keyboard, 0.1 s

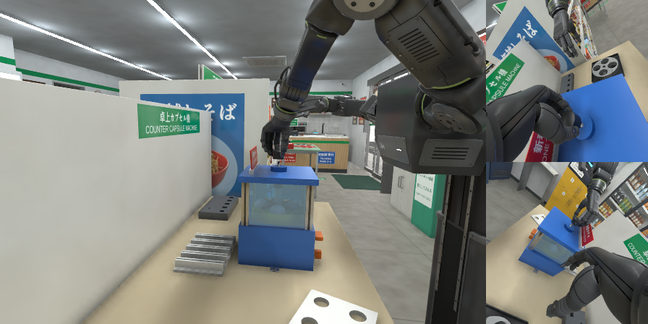R 155 90 1006, -1 100 0, -41 -1 -91, 70, tips 13 -2 104, 20 80 105, 5 80 105, -9 34 56, -18 33 50. L 105 84 761, 1 100 -1, 36 -1 -93, 23, tips 13 -21 104, 18 -57 106, 3 -57 105, -11 -50 102, -23 -52 91. Base. Camera 1142, 0 14 99, 100 -1 0

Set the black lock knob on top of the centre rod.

R> x1 L> d1 f1 x15
